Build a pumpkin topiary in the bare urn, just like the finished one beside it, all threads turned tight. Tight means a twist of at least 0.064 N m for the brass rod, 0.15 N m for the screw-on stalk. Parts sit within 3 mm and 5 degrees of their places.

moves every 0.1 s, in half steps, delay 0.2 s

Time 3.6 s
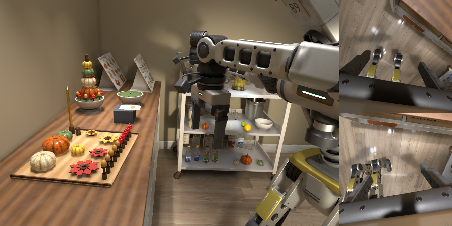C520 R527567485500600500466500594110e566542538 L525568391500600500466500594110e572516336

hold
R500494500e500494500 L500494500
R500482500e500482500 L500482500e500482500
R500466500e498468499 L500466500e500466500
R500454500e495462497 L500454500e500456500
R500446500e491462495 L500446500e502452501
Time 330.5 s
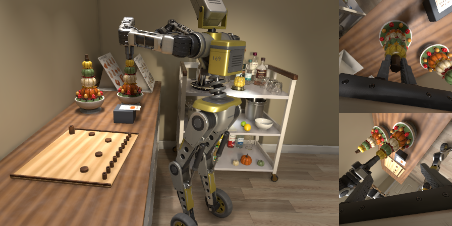C520 R477534687456565438565571528110e562525691 L436553643500600500416500446023e445516573

hold
hold
L501500503
hold
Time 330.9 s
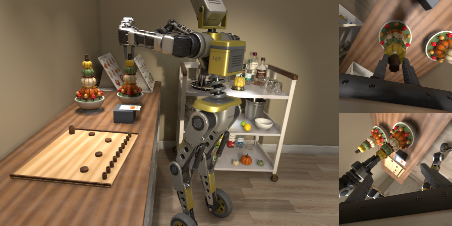C520 R477534687456565438565571528110e562525691 L436553643500600500411500454033e444515573

hold
hold
L500500500500454500500
L500500500500408500500
L503500499500392500500
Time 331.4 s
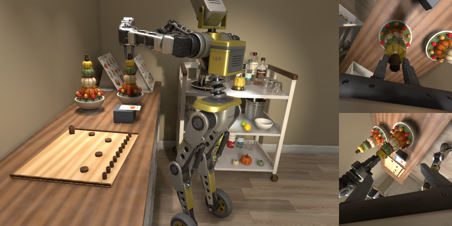C520 R477534687456565438565571528110e562525691 L436553643500600500413500450033e445515573

L501500498500390500500e499498497
L498502499500390500500
L500500500500390500500
L502500501500390500500e501498503
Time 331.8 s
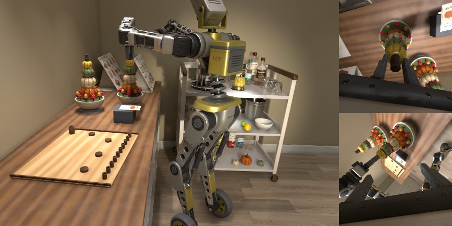C520 R477534687456565438565571528110e562525691 L436553643500600500477500403033e445515573

L500500500500390500500
L500500500501390498500
L500500500501388498500e500498500
L500500500500388500500
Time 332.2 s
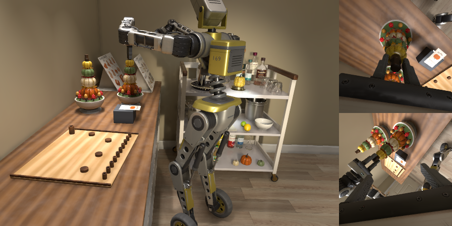C520 R477534687456565438565571528110e562525691 L436553643500600500557500418033e445515573

L500500500500390500500
L500500500500390500500
L500500500500390500500e500496500
L500500500501390498500
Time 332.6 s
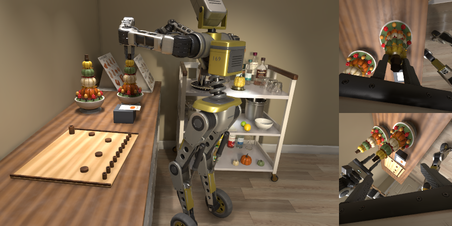C520 R477534687456565438565571528110e562525691 L436553643500600500599500488033e445515573

L500500500501390498500
L500502500500390500500
L500500500500390500500e500496496
L500500500500390500500
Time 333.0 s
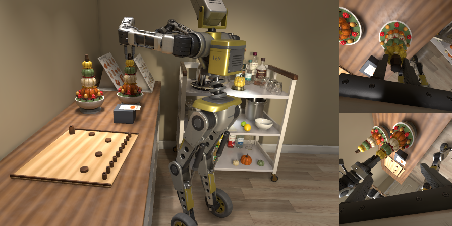C520 R477535687456565438565571528110e562525691 L436553643500600500576500565033e445516573

L500498500500390500500
L500500500501390498500
L500500500501390498500e499496497
L500500500500390500500
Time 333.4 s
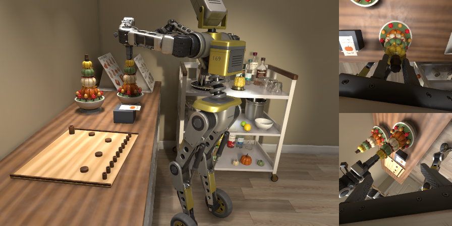C520 R477534687456565438565571528110e562525691 L436553643500600500502500600033e445515573

L500500500500388500500
L500502500500388500500
L500500500500398500500e500498496
L500500500500438500500
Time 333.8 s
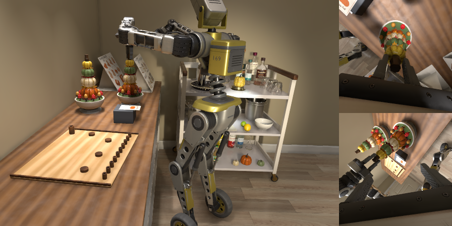C520 R477534687456565438565571528110e562525691 L436553643500600500427500568033e445515573

L500498500502478501500
hold
L500500500500500500481
hold
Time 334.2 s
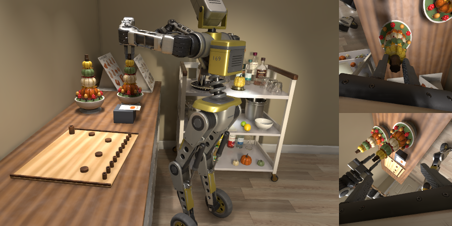C520 R477535687456565438565571528110e562525691 L436553643499600501406499535033e444515573

hold
hold
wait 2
L500500500500546500500
L500500500500594500500
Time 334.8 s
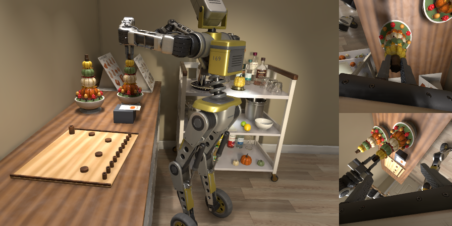C520 R477534687456565438565571528110e562525691 L436553643500600500407499536022e445515573

L500500500500610500500
L500500500500610500500e500496500
L500500500499610502500
L500500500499610502500
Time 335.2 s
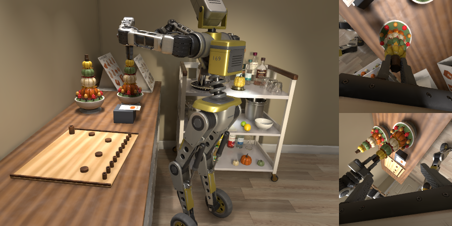C520 R477534687456565438565571528110e562525691 L436553643500600501448499585022e444515573

L500500500500610500500
L500500500500610500500e500498500
L500502500499610502500
L500502500499610502500
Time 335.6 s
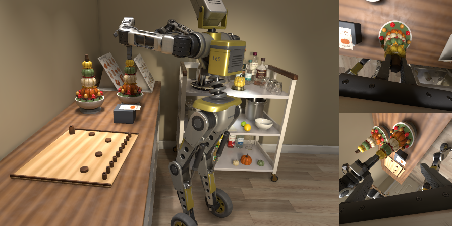C520 R477535687456565438565571528110e562525691 L436553643500600501528499596022e444515573

L498502499499610502500
L498502499499612502500e500494500
L498502499499612502500
L498502499499606502500
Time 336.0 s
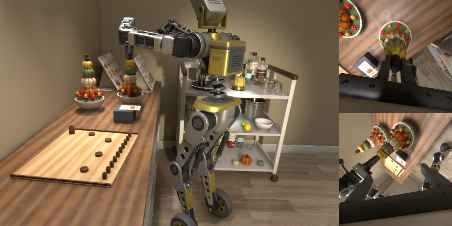C520 R477534687456565438565571528110e562525691 L436553643500600501590500543022e444515573

L498502499499586502500
L498500499499566502500
L498500499499558502500
L498500499499556502500
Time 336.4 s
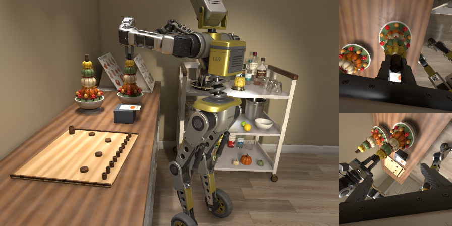C520 R477534687455565438565571528110e562525691 L436553643500600501596500473022e445515573

L498500499499554502500
L498500499499554502500e500494496
L498500499499554502500
L498500499500554500500
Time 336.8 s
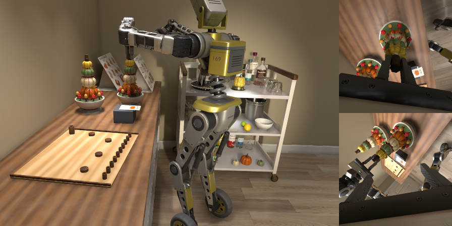C520 R477534687456565438565571528110e562525691 L436553643500600500577500436022e445515573

L498500499500554500500
L498500499500554500500
L498500499500556500500
L498500499502556501500
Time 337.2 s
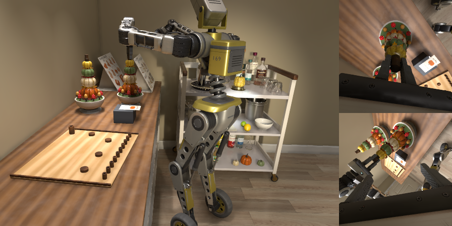C520 R477534687456565438565571528110e562525691 L436554643500600500544500410022e445515573

L498500499501554503500
L497500501499554502500e501494498
L497500501500554500500
L498500499500554500500
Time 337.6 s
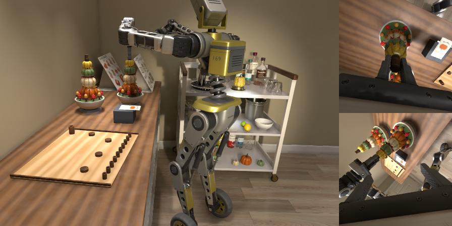C520 R477534687456565438565571528110e562525691 L436554643500600500504500400022e445515573

L498500499500556500500
L498500499500556500500
L497500501500556500500
L497500501499552502500
